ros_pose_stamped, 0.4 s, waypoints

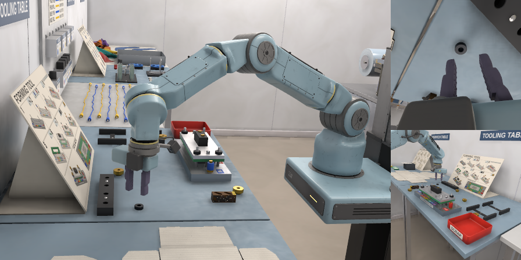R 674 271 52, 0 0 -100, 76 -65 0, 32. Base. Camera 748 1255 480, -18 -94 -27, -98 17 7
pose: {position: {x: 0.6737, y: 0.2712, z: 0.0518}, orientation: {x: -0.909, y: -0.418, z: 0.000, w: 0.000}}
gripper: {position: 0.0320}
base: {forward: 0.0000, left: 0.0000, turn_left: 0.000}

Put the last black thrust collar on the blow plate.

pose: {position: {x: 0.6707, y: 0.2725, z: 0.0142}, orientation: {x: -0.909, y: -0.418, z: -0.001, w: 0.000}}
base: {forward: 0.0000, left: -0.0002, turn_left: 0.000}
